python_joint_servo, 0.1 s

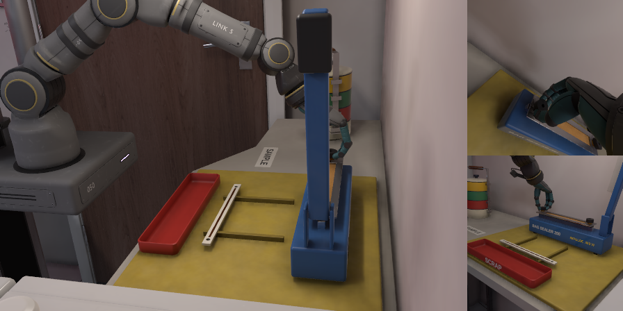R joints -10 45 0 74 -26 29 40, 653 75 115, -2 0 -100, 98 -20 -2, 16, tips 14 27 103, 18 57 104, 4 55 104. Torso joints 524. Base. Camera 716 -824 491, -26 89 -39, 97 25 -7
arm.servo_j([-0.169, 0.790, -0.003, 1.284, -0.446, 0.515, 0.702])
arm.gripper.move(0.016)
arm.move_thumb(0.014, 0.027, 0.103)
arm.move_index(0.018, 0.057, 0.104)
arm.move_middle(0.004, 0.055, 0.104)
torso.move(0.524)
base.move(0.000, 0.000, 0.000)

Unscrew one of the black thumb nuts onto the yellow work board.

arm.servo_j([0.312, 0.906, 0.587, 1.226, -0.342, 0.525, -0.237])
arm.gripper.move(0.001)
arm.move_thumb(0.020, 0.070, 0.074)
arm.move_index(0.017, 0.026, 0.089)
arm.move_middle(0.004, 0.039, 0.097)
